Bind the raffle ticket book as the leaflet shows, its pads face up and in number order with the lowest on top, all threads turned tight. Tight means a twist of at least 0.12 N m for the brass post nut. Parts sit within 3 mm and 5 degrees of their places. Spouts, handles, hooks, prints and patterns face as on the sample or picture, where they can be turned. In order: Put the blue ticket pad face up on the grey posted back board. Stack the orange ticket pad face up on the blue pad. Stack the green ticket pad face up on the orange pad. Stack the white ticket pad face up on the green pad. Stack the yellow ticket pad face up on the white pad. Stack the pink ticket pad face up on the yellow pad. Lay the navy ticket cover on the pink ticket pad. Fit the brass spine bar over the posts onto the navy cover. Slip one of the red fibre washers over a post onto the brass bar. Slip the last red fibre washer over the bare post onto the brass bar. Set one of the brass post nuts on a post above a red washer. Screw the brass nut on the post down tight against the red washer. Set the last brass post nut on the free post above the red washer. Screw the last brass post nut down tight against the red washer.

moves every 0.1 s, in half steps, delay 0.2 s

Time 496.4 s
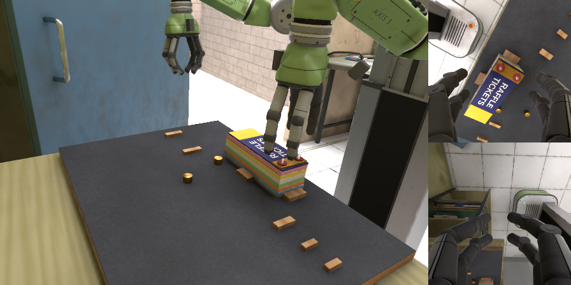C526 R482554484507599488583500556023t518480647i518520647m482520647r482480647e552514489 L537554374500600500451500413109t518562649i518436649m482437649r482564649e607514397

Lr500502499
L501500502500498500500t500495499i500503499m500501499r500498499
L493500504500490500500t500488500i500509500m500508500r500492500
L481498507500482500500t500488500i500512500m500512500r500489500
L463498515500464500500t500490500i500511500m500512500r500488500
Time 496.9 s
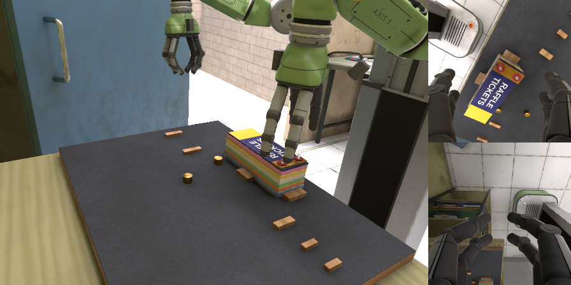C526 R482554484507599488583500556023t518480647i518520647m482520647r482480647e552514489 L537554374500600500452500412126t518573647i518426647m482427647r482573647e607514397

L443500525500446500500t500493500i500510500m500511500r500489500
L428500531500434500500t500495500i500510500m500511500r500489500e437492498
L418498534501426502500t500496500i500510500m500511500r500489500
L422498533501422502500t500495500i500510500m500511500r500489500
